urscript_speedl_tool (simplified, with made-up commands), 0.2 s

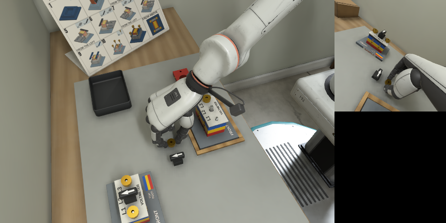R -16 590 350, 0 100 0, -95 0 -30, 7, tips 21 47 177, 22 87 178, 9 64 89, -14 61 80, -31 59 73. Camera 1426, -4 79 61, 100 5 0

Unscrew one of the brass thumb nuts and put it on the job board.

speedl(in_tool([0.000, 0.000, 0.000, 0.00, 0.00, 0.00]), a=5)
rq_move(239)
set_thumb([-0.003, -0.025, 0.004])
set_index([-0.002, 0.015, 0.003])
set_middle([0.000, 0.000, 0.000])
set_ring([0.001, -0.007, 0.002])
set_little([0.000, 0.000, 0.000])
